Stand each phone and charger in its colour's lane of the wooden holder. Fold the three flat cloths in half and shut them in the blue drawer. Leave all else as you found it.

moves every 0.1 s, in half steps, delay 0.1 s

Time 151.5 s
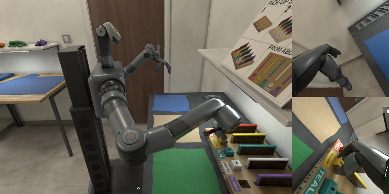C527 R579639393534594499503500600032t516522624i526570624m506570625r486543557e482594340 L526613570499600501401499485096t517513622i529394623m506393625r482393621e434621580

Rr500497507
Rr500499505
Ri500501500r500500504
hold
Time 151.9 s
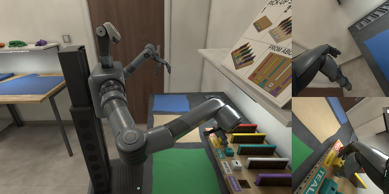C527 R579638393534594499503500600045t517516624i526577624m506577625r487540564e482594340 L526613570499600501401499485096t517513622i529394623m506393625r482393621e434621580

Rr500500502
hold
R498500499
hold
hold
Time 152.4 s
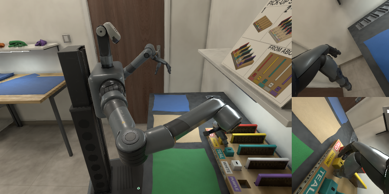C527 R579638393534594499503500600045t517516624i526577624m506577625r487540567e482594340 L526613570499600501401499485096t517513622i529394623m506393625r482393621e434621580

R497490501
R492476502
R483464502498498499500
R477458500498496499500
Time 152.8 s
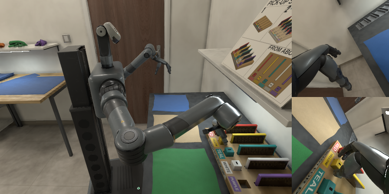C527 R577634393534594499502501600045t517516624i526577624m506577625r487540567e481591339 L526613570499600501401499485096t517513622i529394623m506393625r482393621e434621580

R467466502500486500500
R457480503500474500500
R453490501500468500500
R452494502500468500500
